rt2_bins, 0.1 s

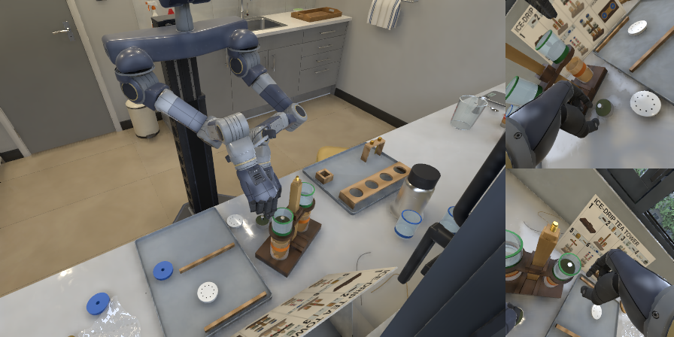R 662 -78 229, 1 -1 -100, 100 6 1, 12, tips 15 28 124, 16 65 126, 6 45 66, -10 41 58, -21 40 53. L 530 11 80, -1 0 -100, -97 23 1, 14, tips 15 -26 124, 16 -66 125, 6 -44 74, -10 -40 66, -21 -39 59. Base. Camera 1077 -365 800, -65 40 -64, 53 85 -1

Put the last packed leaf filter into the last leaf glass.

0 116 107 123 128 128 124 232 128 128 128 128 128 128 128 127 129 128 128 128 128 128 128 131 124 129 129 128 127 215 128 133 130 127 123 129 128 128 130 128 128 129 128 128 129 128 128 128
